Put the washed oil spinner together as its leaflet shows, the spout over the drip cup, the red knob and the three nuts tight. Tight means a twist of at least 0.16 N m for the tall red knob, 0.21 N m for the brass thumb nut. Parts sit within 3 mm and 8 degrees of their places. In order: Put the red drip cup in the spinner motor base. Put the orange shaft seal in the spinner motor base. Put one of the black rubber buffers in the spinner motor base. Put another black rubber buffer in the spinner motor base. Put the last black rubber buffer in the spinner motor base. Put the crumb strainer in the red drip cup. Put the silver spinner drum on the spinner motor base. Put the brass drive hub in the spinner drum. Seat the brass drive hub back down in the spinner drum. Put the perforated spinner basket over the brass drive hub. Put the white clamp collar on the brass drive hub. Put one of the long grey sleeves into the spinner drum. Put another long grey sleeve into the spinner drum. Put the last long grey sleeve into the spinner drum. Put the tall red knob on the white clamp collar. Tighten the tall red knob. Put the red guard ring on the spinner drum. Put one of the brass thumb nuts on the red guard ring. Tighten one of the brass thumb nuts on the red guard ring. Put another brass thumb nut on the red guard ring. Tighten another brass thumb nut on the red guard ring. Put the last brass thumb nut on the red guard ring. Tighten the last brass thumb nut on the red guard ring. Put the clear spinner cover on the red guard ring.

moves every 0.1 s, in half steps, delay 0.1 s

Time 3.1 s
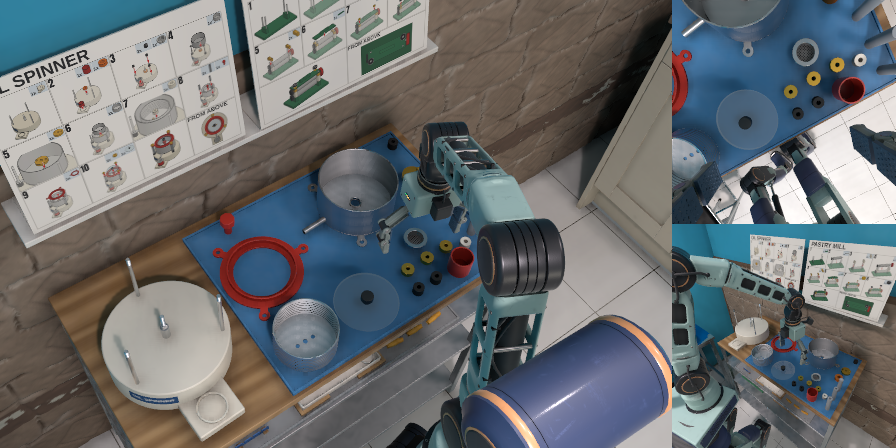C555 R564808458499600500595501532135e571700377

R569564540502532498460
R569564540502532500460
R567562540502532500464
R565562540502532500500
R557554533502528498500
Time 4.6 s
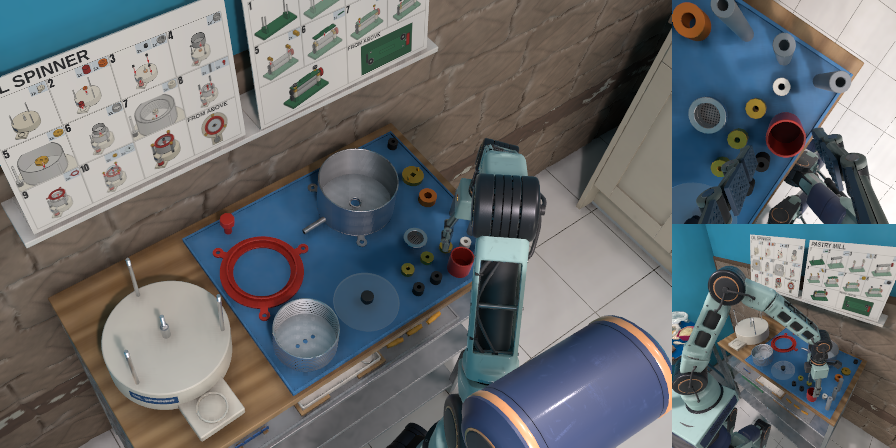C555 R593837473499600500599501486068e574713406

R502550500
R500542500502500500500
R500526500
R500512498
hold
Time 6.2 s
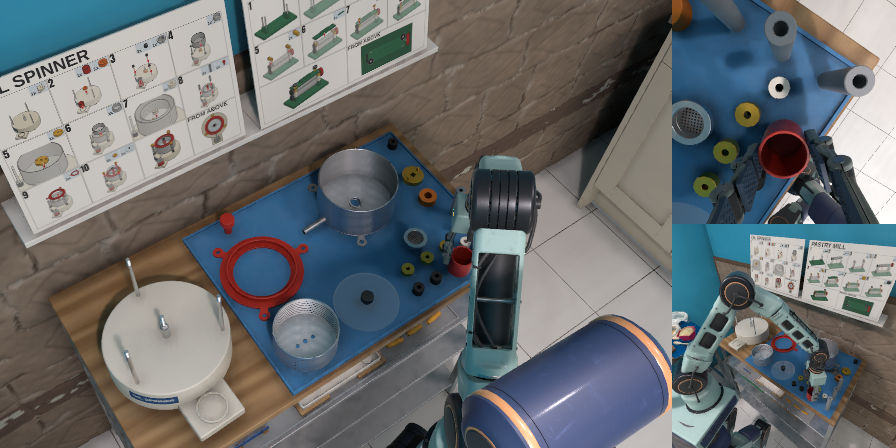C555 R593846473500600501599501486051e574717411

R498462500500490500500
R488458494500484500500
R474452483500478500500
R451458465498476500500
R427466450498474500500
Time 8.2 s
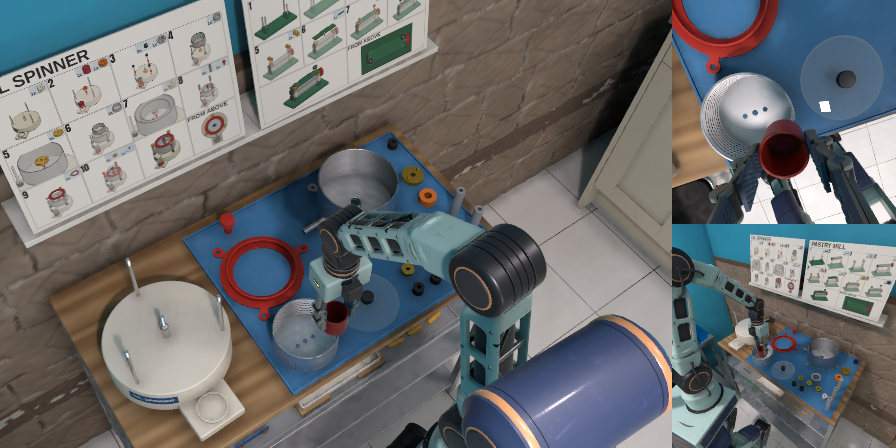C555 R519826424500600501585500553051e563700372

R413494438498482500500
R411494438498482502500
R411494438498480502500
R411494438500480502500
R411496440500480502500
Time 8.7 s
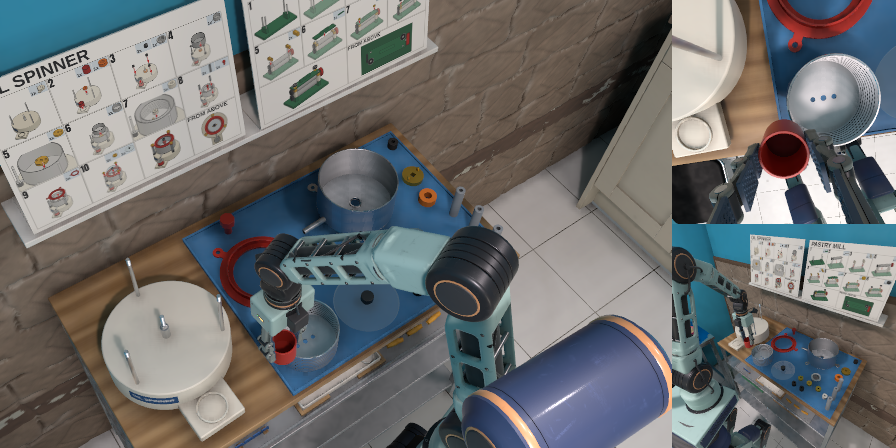C555 R494824407500600500574500568051e555702371

R409498438500480502500
R411504438498478502500
R419520444498472502500
R433538454500470502500
R459546471500474502500e458526519
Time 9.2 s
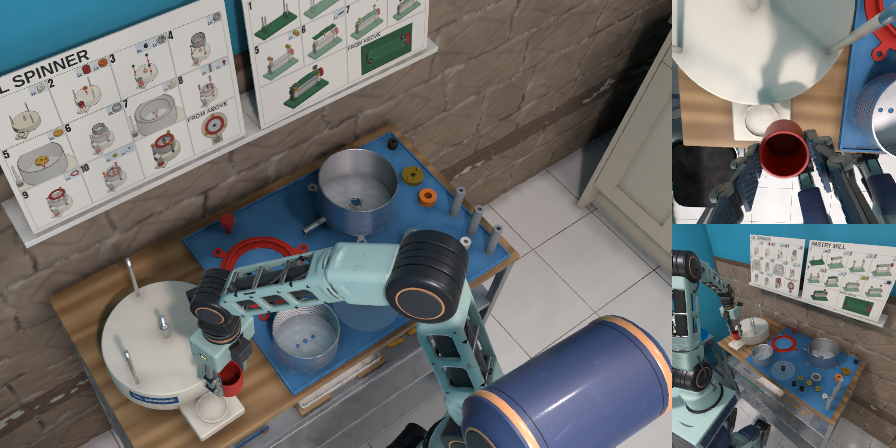C555 R470825391500600500558500582051e541707373

R482542486500478502500
R496524498
R500508500
R500502500500500500500
hold
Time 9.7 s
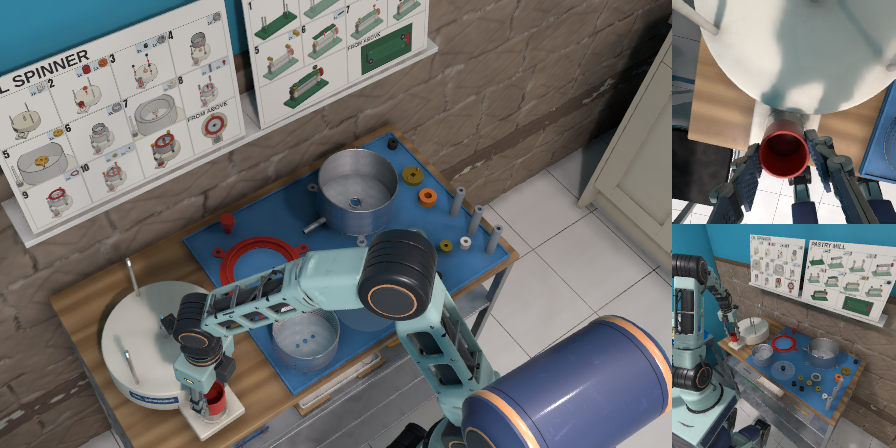C555 R465834387499600500545500590051e534711376

R500502502
R500512502
R498524504
R498530502498500498500
R498528502
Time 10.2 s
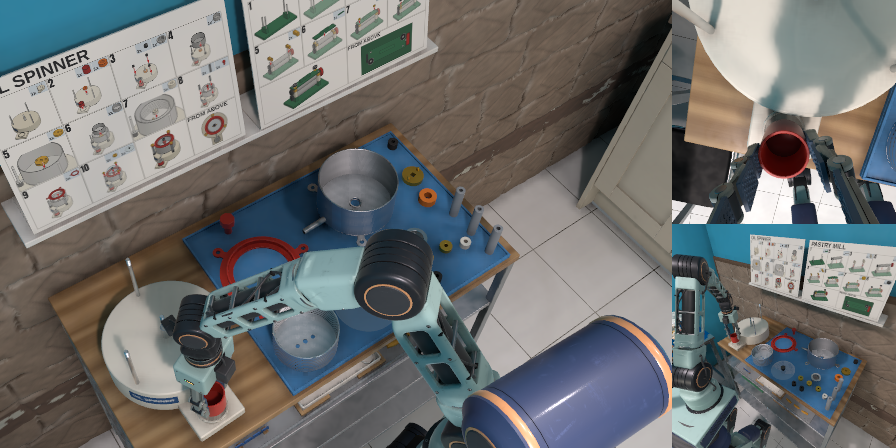C555 R464836388499600500544500590051e533712377

R498520502
R500512500
R500510500
R500510500
R500508500
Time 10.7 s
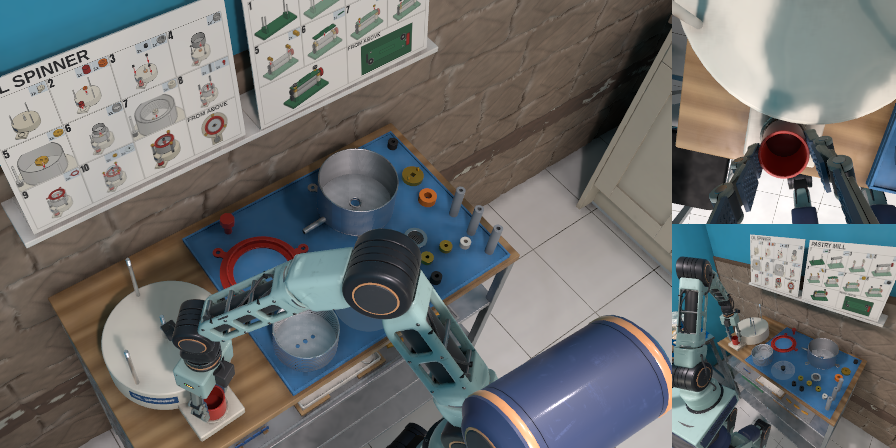C555 R464842388500600499544501590051e529714378

hold
hold
R500502500500500500510
hold
hold
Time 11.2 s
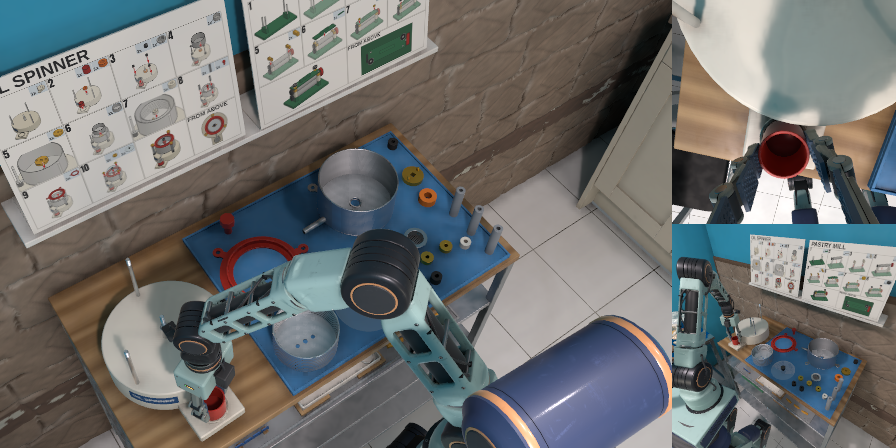C555 R464842388500600499545501590052e529715378

hold
R500486500
R500464500500502500500
R500452500500504500500
R500458500500508500500
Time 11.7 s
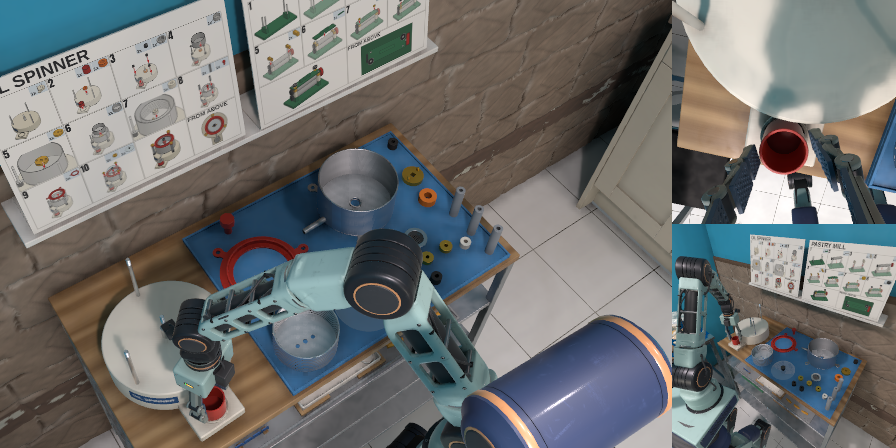C555 R464839388500600500545501589061e531713378

R506466510500512500500
R519468526500520500500
R539474547500524500500
R558482569500522498500
R568490580500518498500
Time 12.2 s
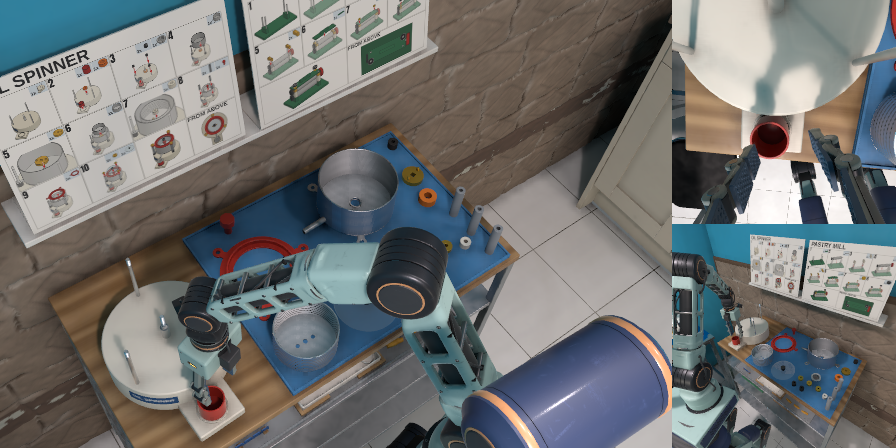C555 R469829393499600500557501582061e538709376

R572494586500518500500
R572496586500516500500
R572498588500516498500
R570496586500516498500
R572496586500516500500
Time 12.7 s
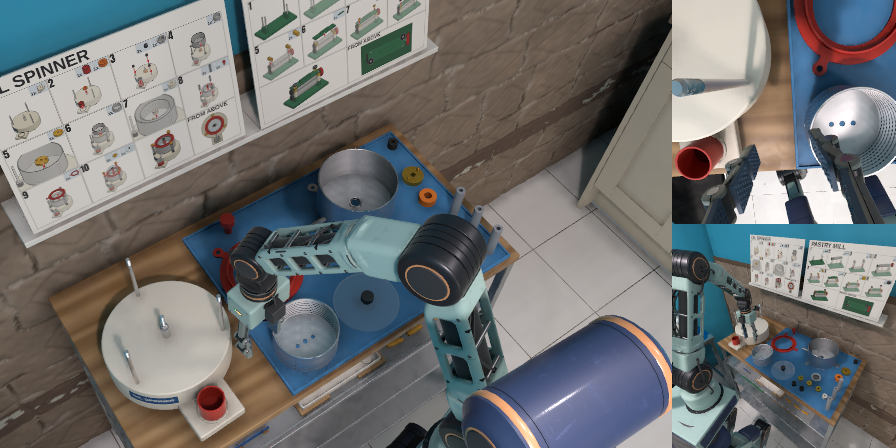C555 R488828416499600499570501572061e548705379

R574496586500516500500
R574498588502516498500
R570498586502516498500
R570496586500516500500
R572496588500516500497
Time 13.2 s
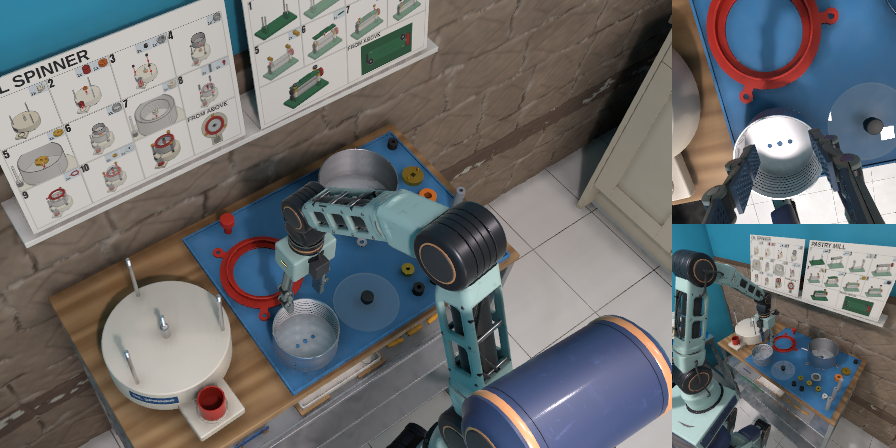C555 R508827439499600500580501560061e554705385

R572496588502514498500
R572496586502514498500
R574498586502516500500
R570498584502516500500
R572498588500516498500
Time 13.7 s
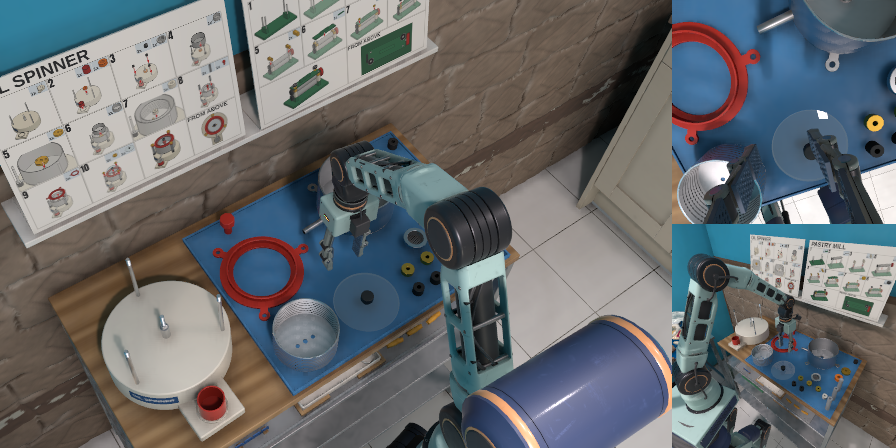C555 R528826462499600500588501548058e558708394

R570496586500516500500
R574496588502516500500
R572496584502516500500
R570498584502516498500
R570498586502516500500
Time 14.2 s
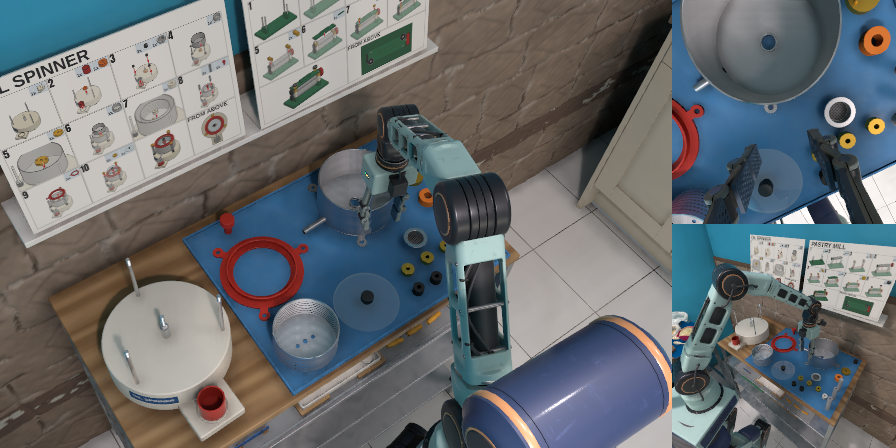C555 R548824485499600499594501534058e562716408

R570498586502516500500
R572500586502516500500
R572502588502516500500
R566518580502518500500
R562542573502522498500
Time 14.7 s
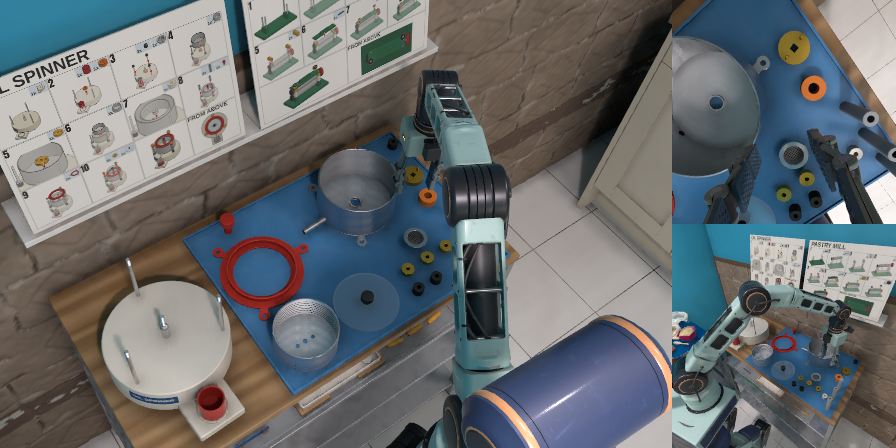C555 R568824507499600500598501520058e569729423

R547566555502524498500
R525576533502522500500
R512566514502516500500
R504542504502510500500
R500518500
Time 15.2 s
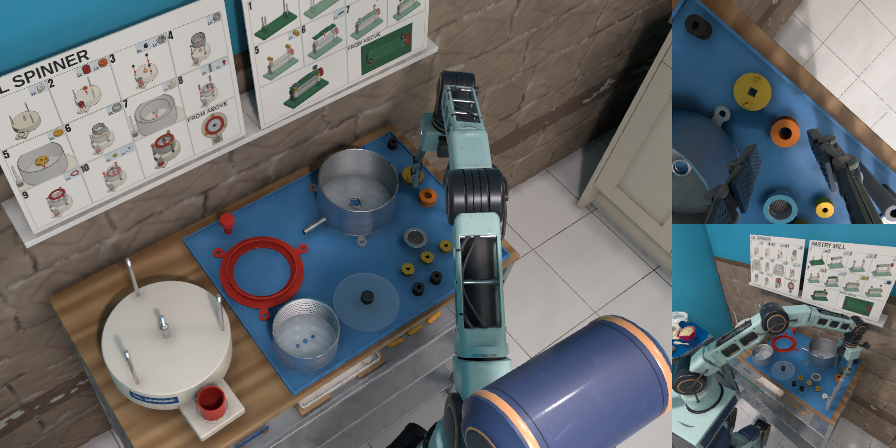C555 R579839520499600500600501501058e573747435

hold
hold
hold
R500516498
R500532498
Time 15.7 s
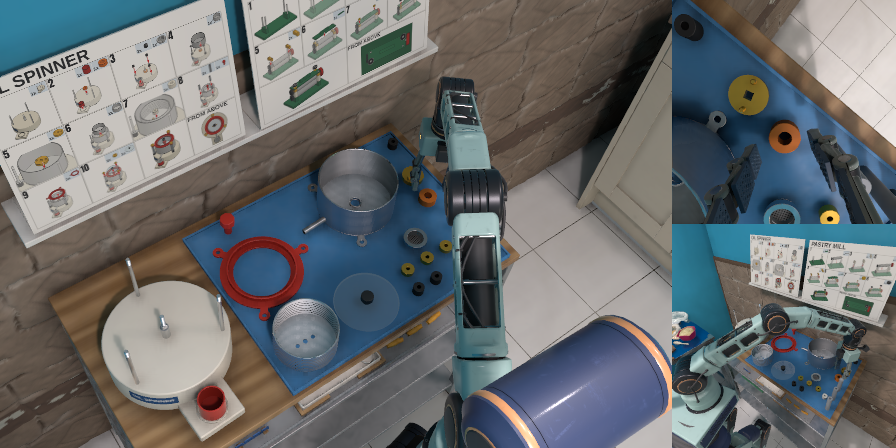C555 R579842520499600500600501499058e573747436

R500544500
R500544500
R500536500
R500522498
hold
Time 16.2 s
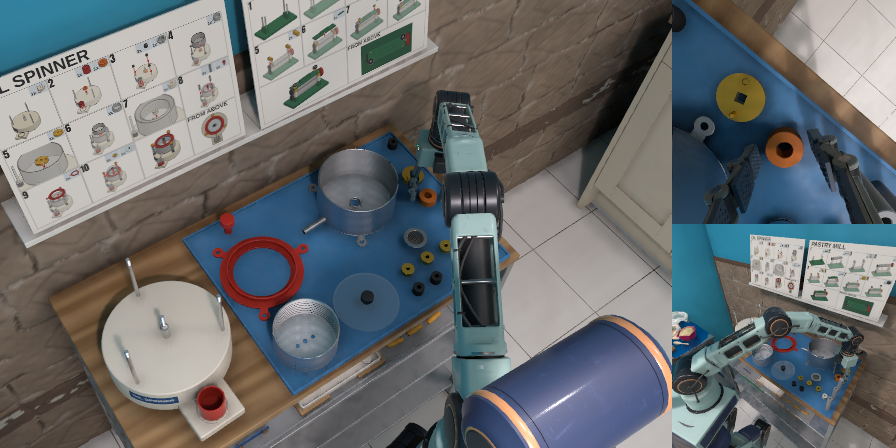C555 R579852520499600500600501499058e573751438

R500502500
hold
R500500500500500500477
hold
hold
hold
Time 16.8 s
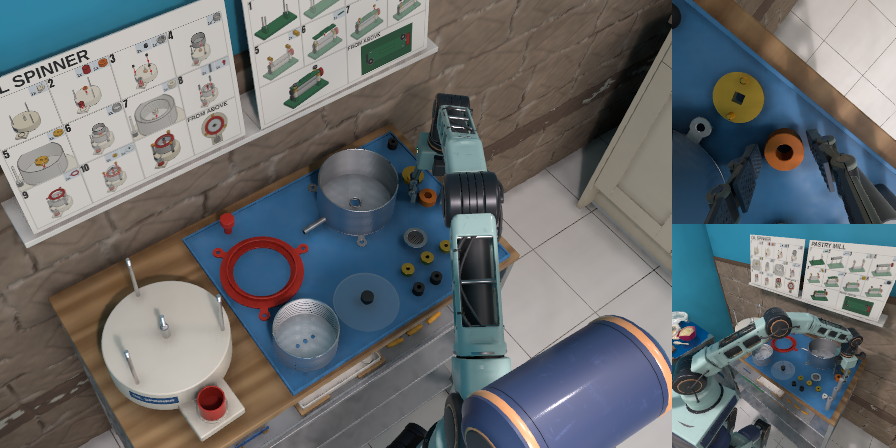C555 R579853519499600500600501499051e573752438

hold
hold
R500490500
R500470500500498500495
R500456502500496500500
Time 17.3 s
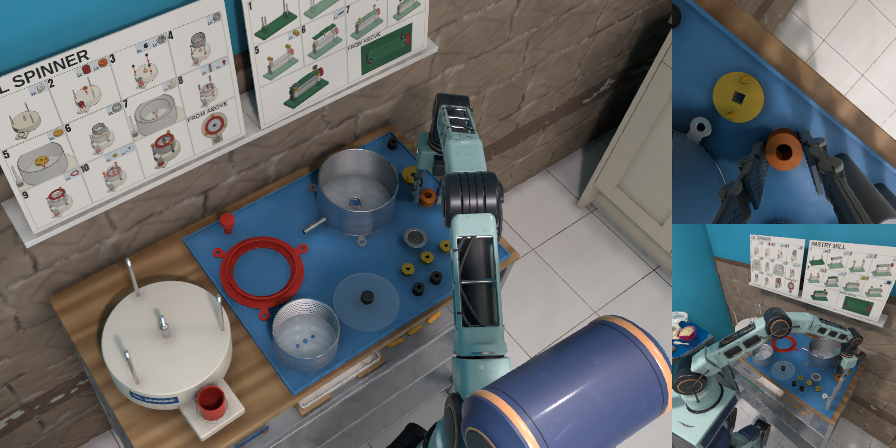C555 R579852519499600500600501499039e573751437

R500454500500494500500
R498454500500492500500
R496452498500492500500
R486446490500488500500
R467434475500482500500
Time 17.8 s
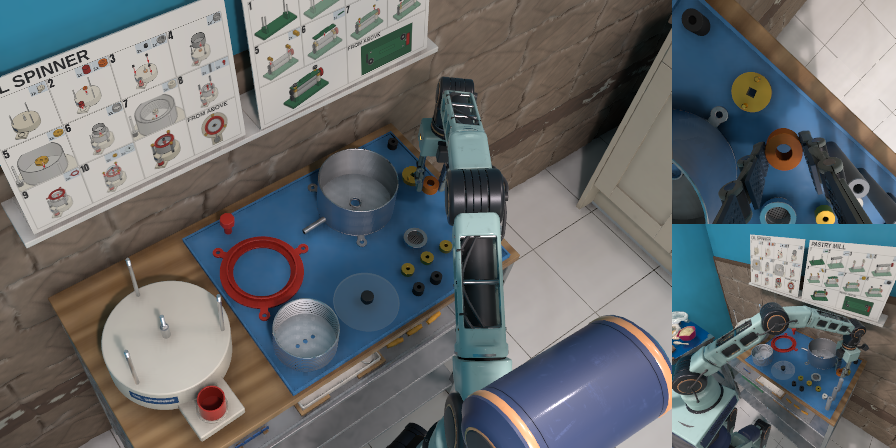C555 R579840519499600501600501505038e573746435

R445432459500478498500
R429448446498480498500
R421470440498482500500
R415480436498484500500
R415482436498484500500
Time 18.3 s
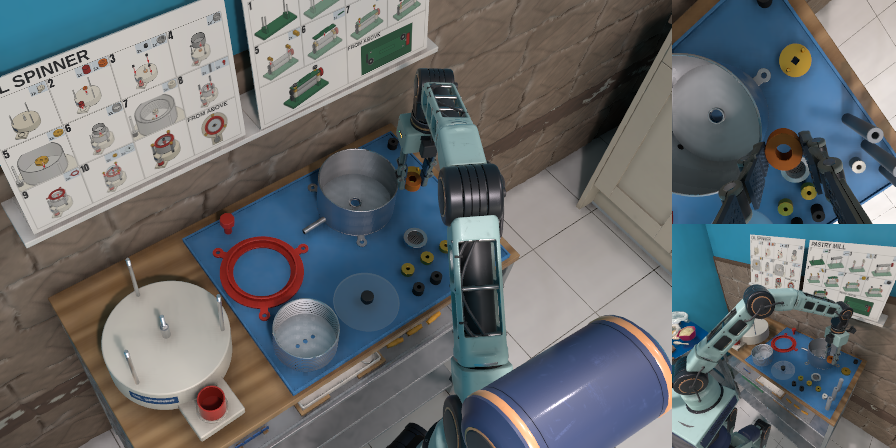C555 R563826508500600501597500523038e566730424

R415482438498484500500
R413484436498484500500
R414484434500484500500e481468458
R415484436498486502500
R415484436498486502500
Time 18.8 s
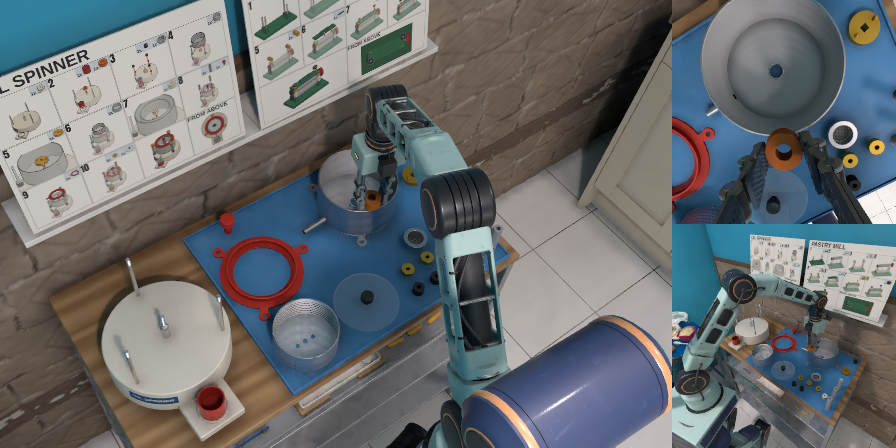C555 R540821491500600501593499537038e559719411

R413484436498484500500
R415484436500484500500
R415484436500484500500
R415484438498484500500
R413484436498484500500
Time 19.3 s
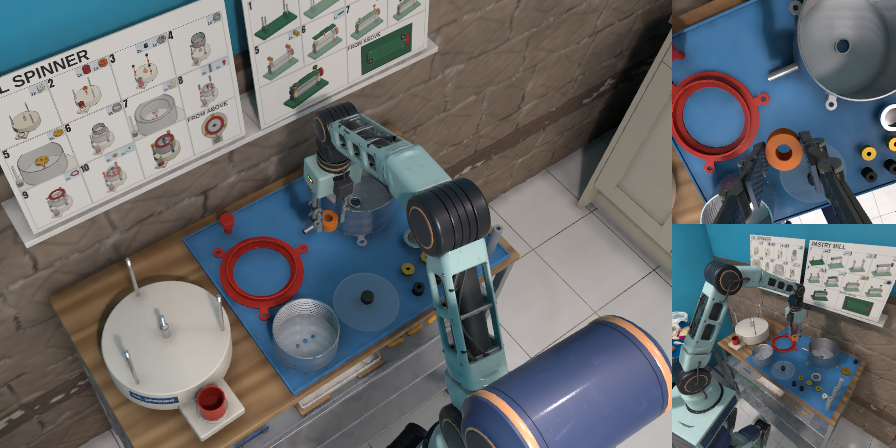C555 R516817474500600501587500550038e553714401

R415484438500484502500
R417484436500484502500
R415484436498484500500
R412484434498486500500
R411484436500486500500
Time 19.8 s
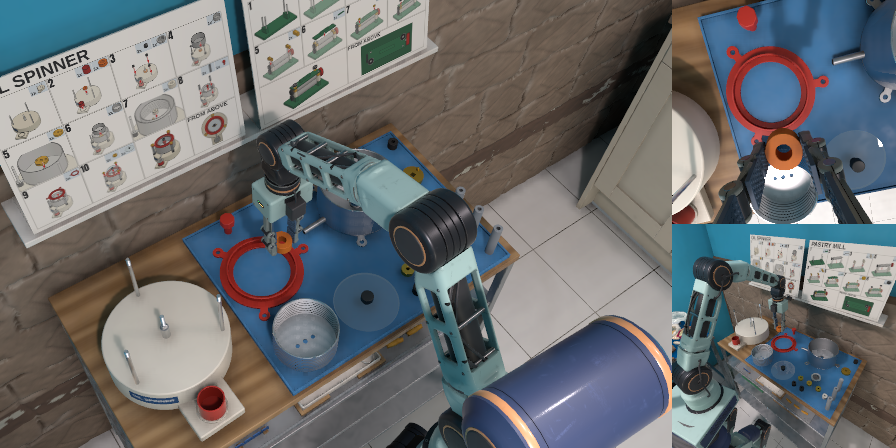C555 R493813457500600500578500562038e546712394

R415484436500484502500
R413484436500484502500
R417484438500484500500
R415484436500484500500
R415486436500484502500
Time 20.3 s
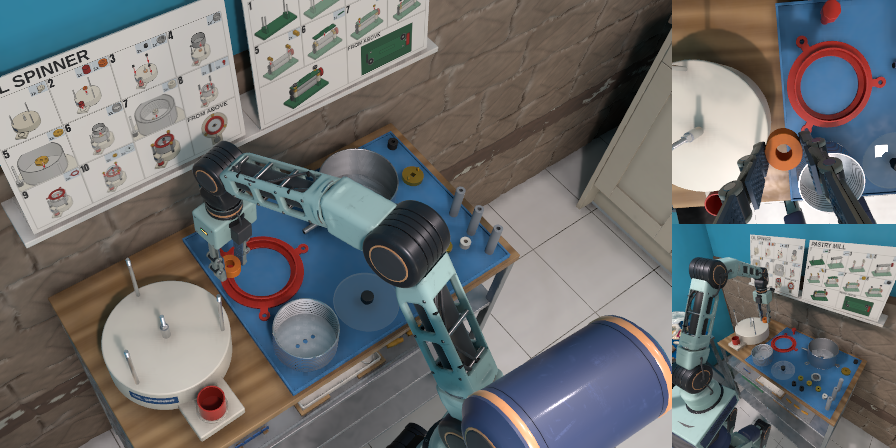C555 R469808440500600500568500573038e537714390

R415486436500484502500
R417490438498482500500
R419498440498476500500
R435508452500474502500
R461516471500474502500
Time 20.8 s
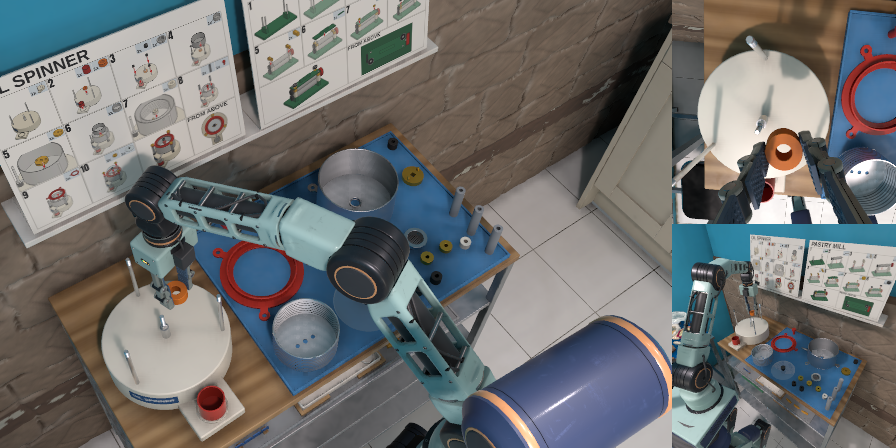C555 R446805423500600499554500584038e525721387

R482516488500480502500
hold
hold
hold
hold
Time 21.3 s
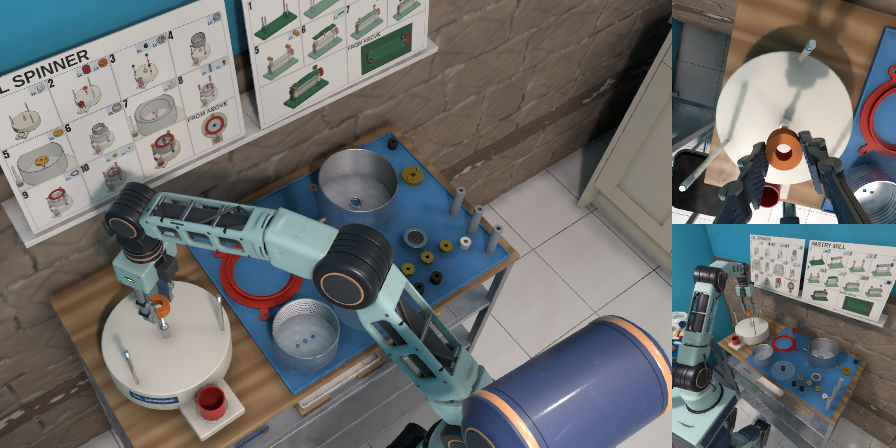C555 R440808419499600500542500591038e521724387

R500516500
R502532498
R502532498
R500522500
R500516500
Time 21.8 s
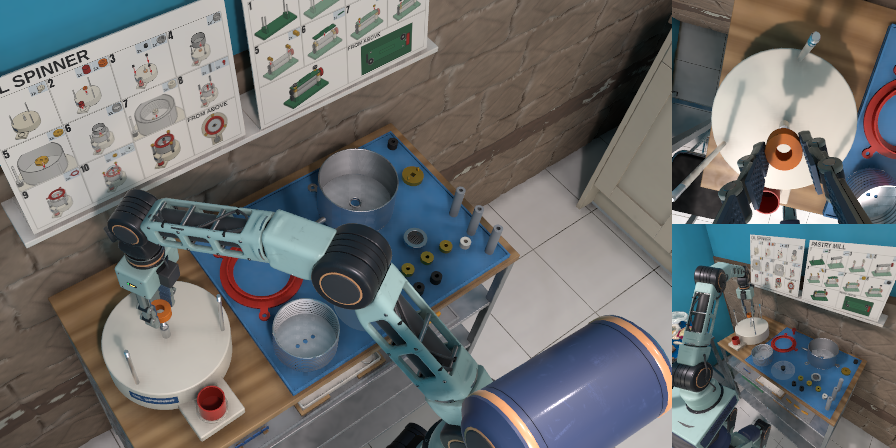C555 R441813419499600500542501591038e521725387

R500518500
R500528500
R500542500
R500544500
R500536500
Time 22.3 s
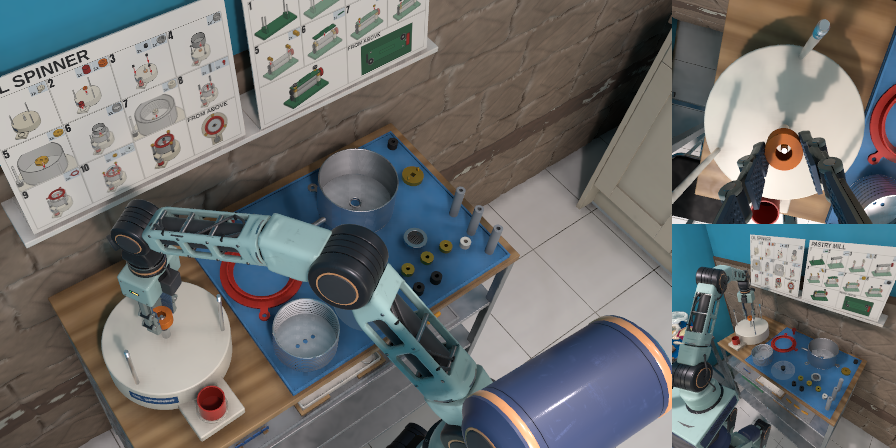C555 R441820419499600500542501591039e519726388

R500526500
R500522500
R500528500
R500546500
R502554500
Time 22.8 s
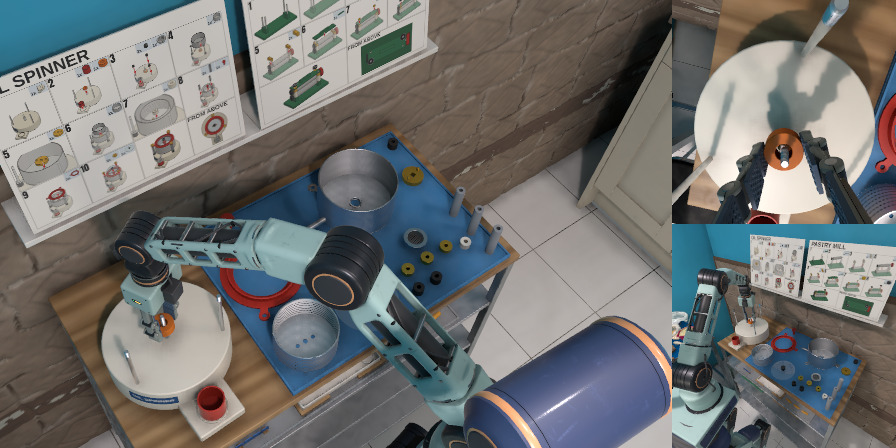C555 R440826419498600501542500591040e518728389

R500528500
R498510500
hold
hold
R500502500500500498511
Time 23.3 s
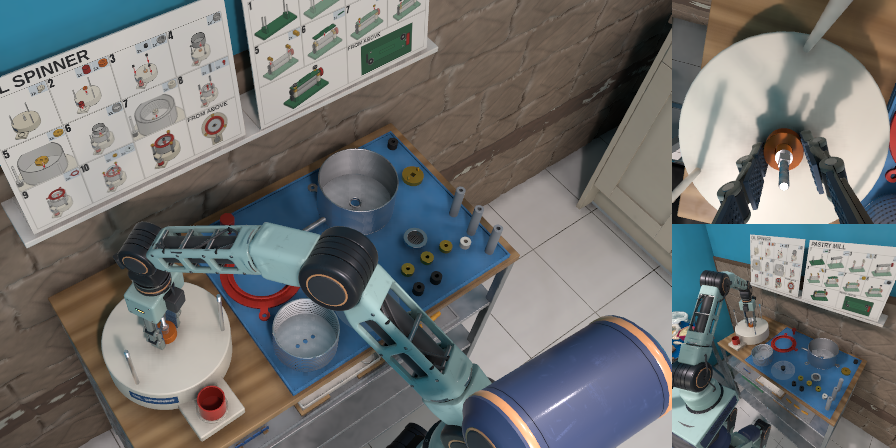C555 R441834419499600500542500591040e516730390

hold
hold
hold
R500496500
R500480498
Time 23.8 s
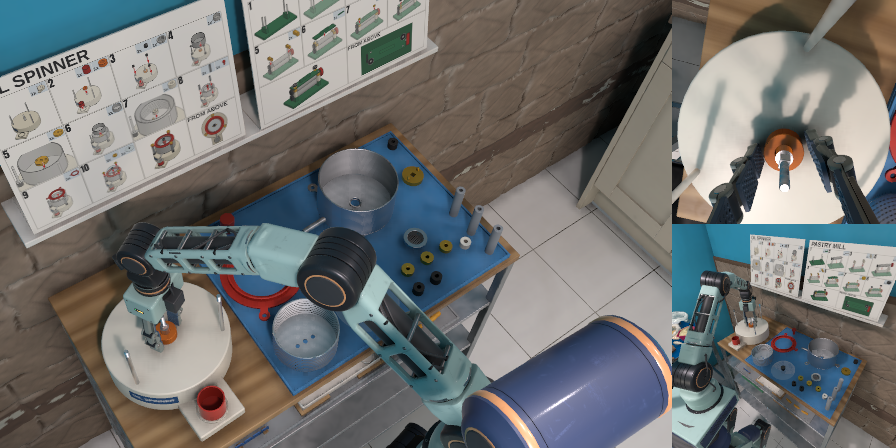C555 R441834419500600500542500591051e516731390

R504458492
R517434476500498502500
R529420461
R537412451502500502500
R541412445502500502500
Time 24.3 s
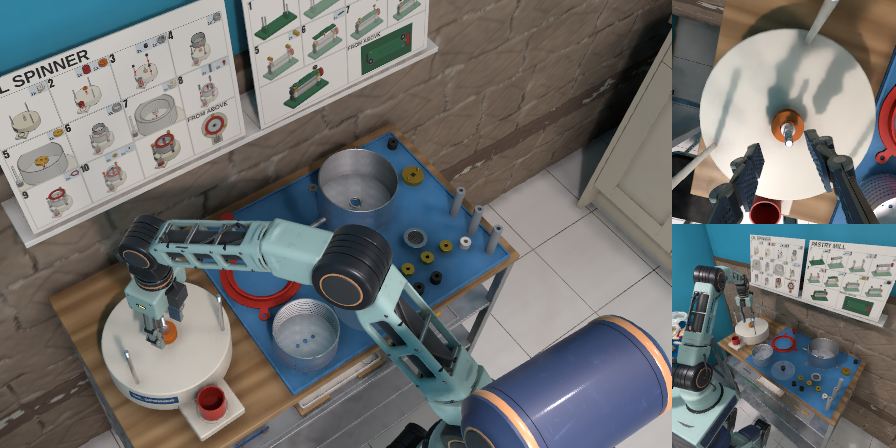C555 R444821414499600500542500591051e522723386

R555420451500500502500
R571432466500498502500
R586464496502498504500
R598492520
R603514538500500504500
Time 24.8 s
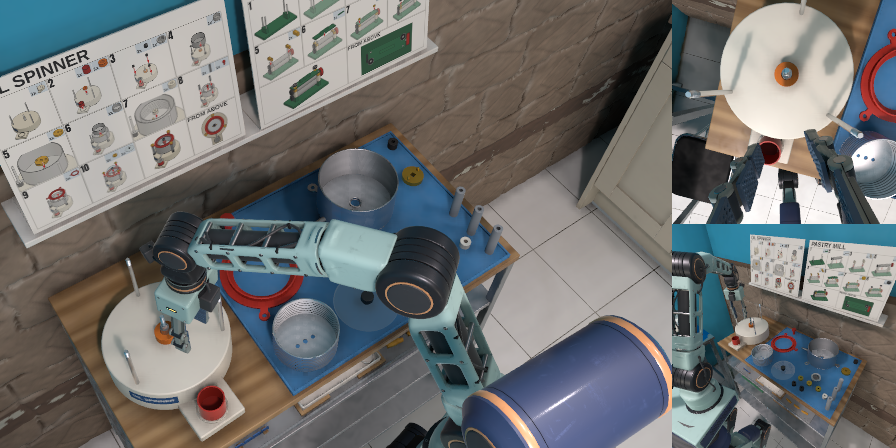C555 R460803404495600503541500591051e542706374

R595526548500498504500
R595532550502498504500
R593532550
R595532550502500502500
R593532550502500504489
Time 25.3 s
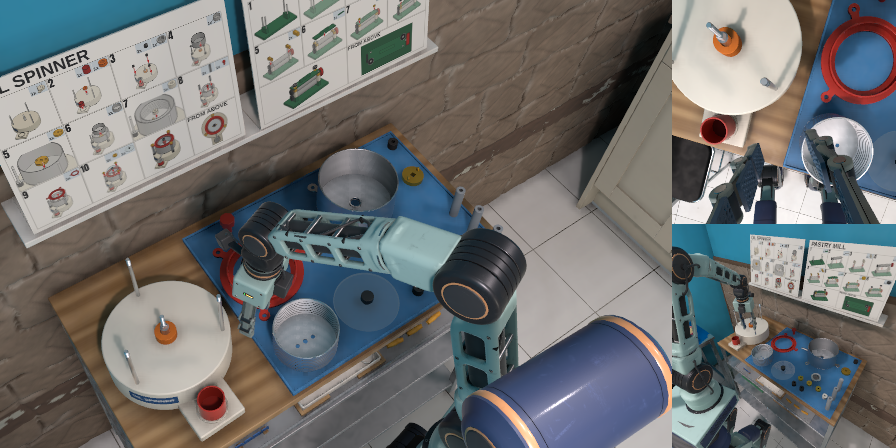C555 R487809416490599504540500592051e559701370

R593532550504498504500
R593532550504498504500
R593532550
R595532550502500504500
R593530550502500504500
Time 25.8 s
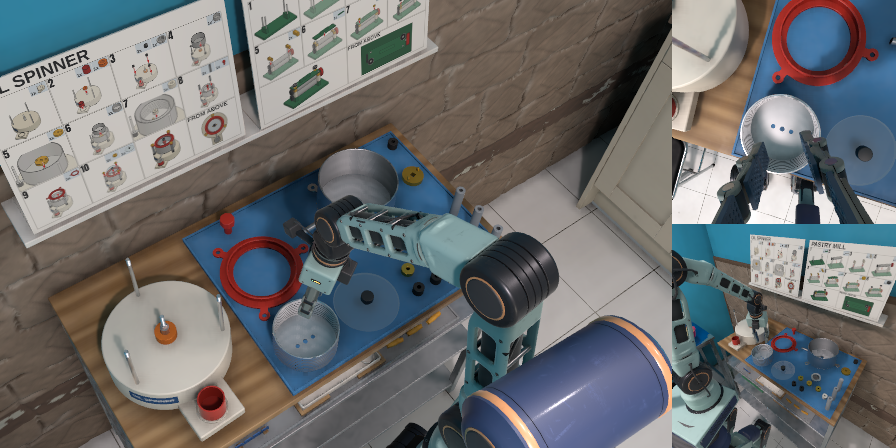C555 R513818430486599506539500592040e567699368

R593530550502498504500
R591532548502498504500
R593532550504498502500
R595532550504500502500
R593532548504500504500
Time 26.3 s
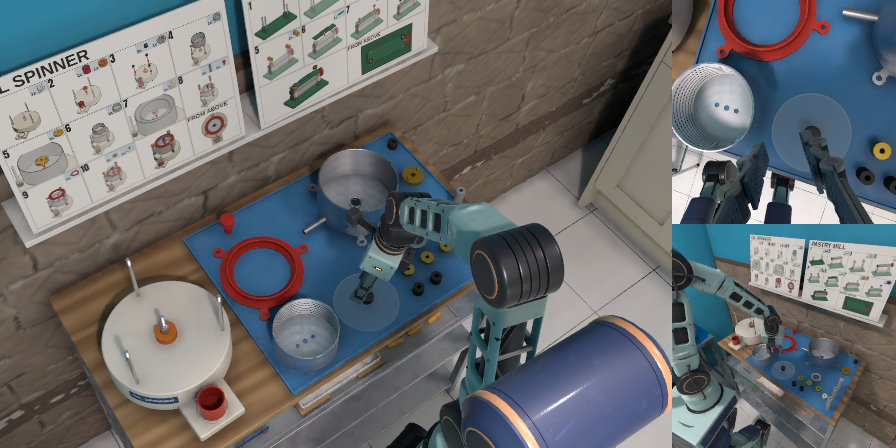C555 R538827443481598508538500593040e570700375

R595534550502498504500
R595532550502498504500
R593532550504500504500
R591530548504500504500
R583528544
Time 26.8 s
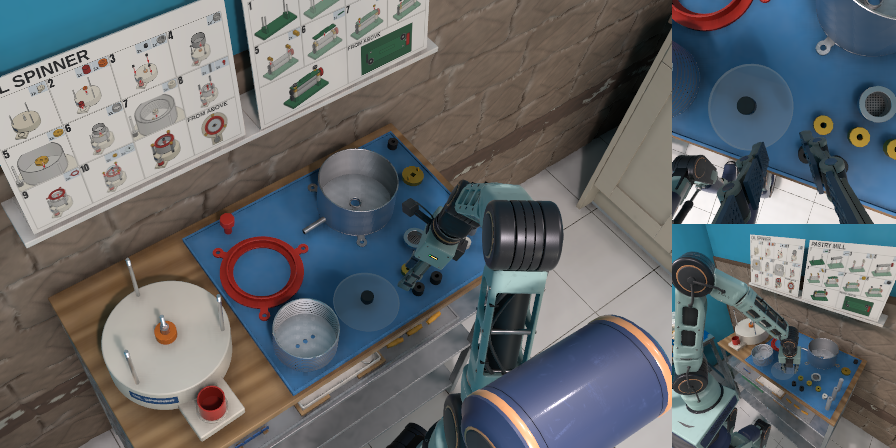C555 R564836456477597510537500593040e575704389

R573526540502500502500
R547516525502498502500
R528508515
hold
hold
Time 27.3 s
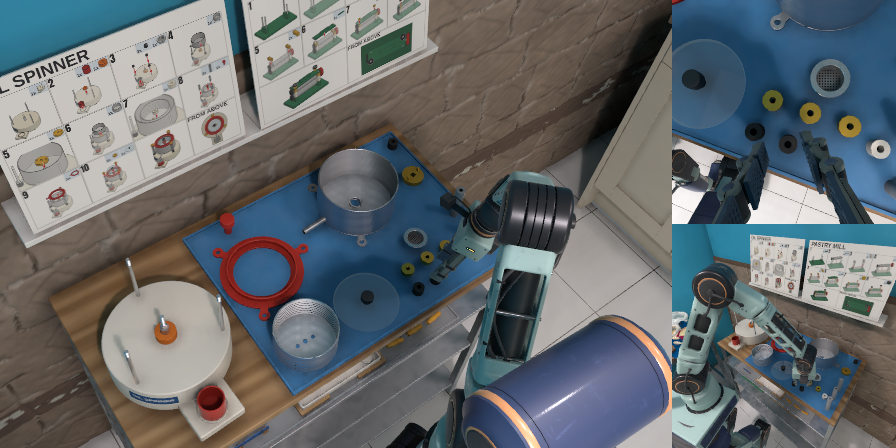C555 R581841464474596511536499593040e582710400

R500500500
hold
hold
hold
R500518500
R500534500
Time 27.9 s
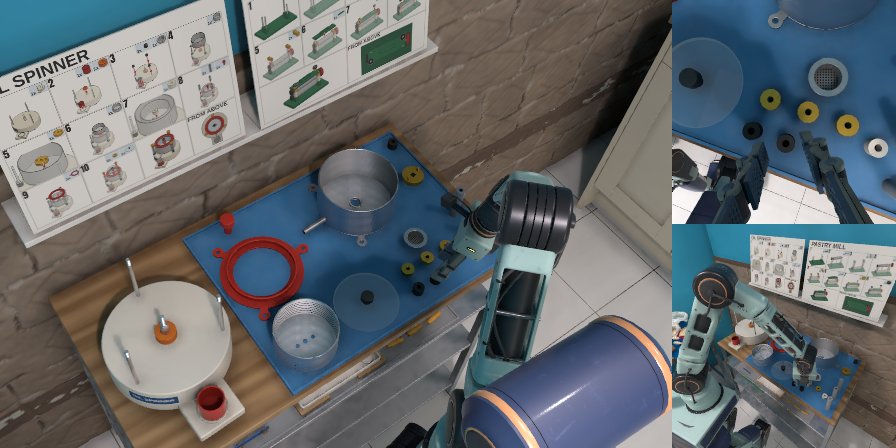C555 R581841465475596511536499593040e582710400

R500544500
R500544500
R500536500
R500524500
R500512500
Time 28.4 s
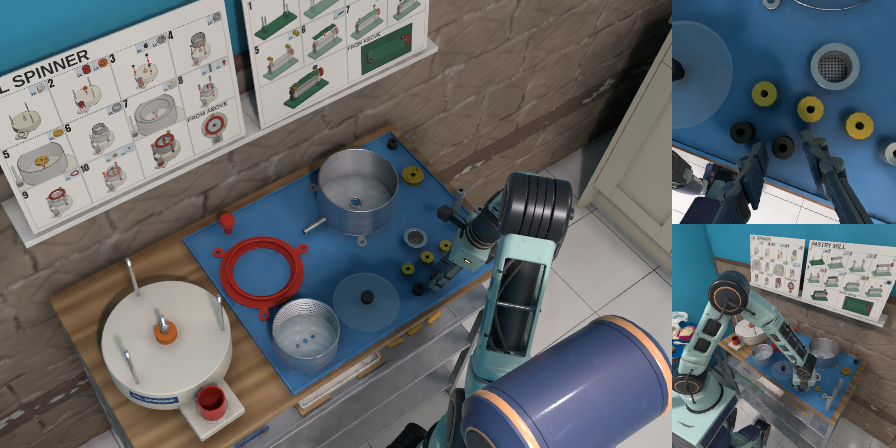C555 R581852465474596511536499593040e584714407

hold
hold
R500498500502500500477
hold
R500500500
hold
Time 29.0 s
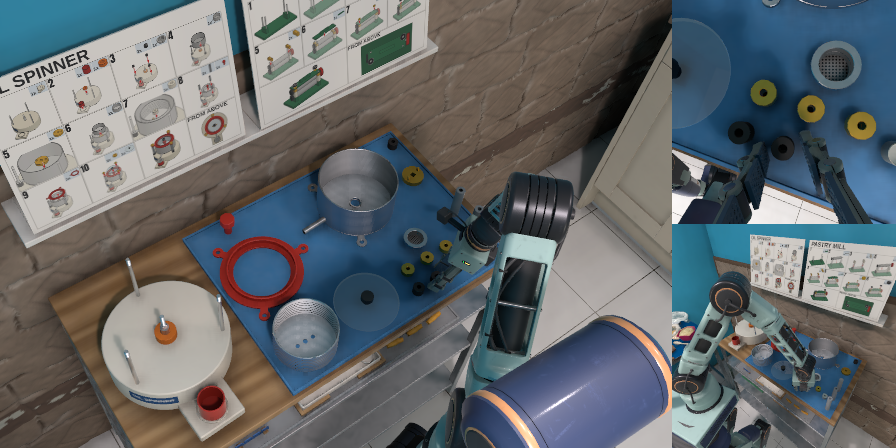C555 R581853465475596512536498593035e585715407

hold
R500500500
R500496500
R500480500500502500500
R500466500
